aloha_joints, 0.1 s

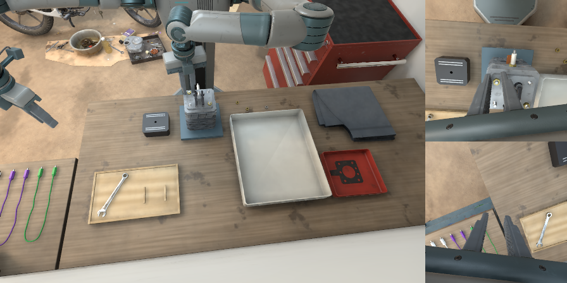R joints 126 66 -115 94 -76 97 -123, 559 -510 227, 0 0 -100, 52 85 0, 33. L joints 105 10 -88 113 -75 88 -66, 444 -57 183, 0 0 -100, -19 98 0, 20. Torso joints 670. Base. Camera 973 -44 813, -43 7 -90, 12 99 2
[1.830, 0.174, -1.542, 1.971, -1.315, 1.535, -1.152, 0.16, 2.194, 1.160, -2.013, 1.640, -1.331, 1.689, -2.155, 0.26, 0.670, 0.000, 0.000, 0.000]

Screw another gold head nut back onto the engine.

[1.865, 0.165, -1.581, 1.958, -1.293, 1.496, -0.695, 0.18, 2.194, 1.161, -2.013, 1.641, -1.331, 1.689, -2.155, 0.26, 0.671, 0.000, 0.000, 0.000]
